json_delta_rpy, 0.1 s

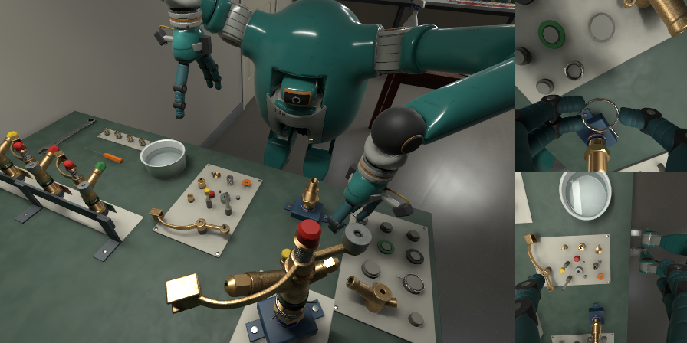R 418 -163 248, -1 0 -100, -100 -1 1, 126, tips 0 -75 146, 12 74 147, -12 74 147. L 500 228 83, 1 -7 -100, 85 -52 4, 33, tips 0 26 129, 12 -24 130, -12 -25 130. Base. Camera 881 174 537, -67 -27 -69, -39 92 2

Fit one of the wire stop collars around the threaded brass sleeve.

{"left": {"position": {"x": -10.3, "y": -16.8, "z": 9.1}, "rotation": {"roll": -0.7, "pitch": 0.5, "yaw": 1.8}, "grip": 0.15}}
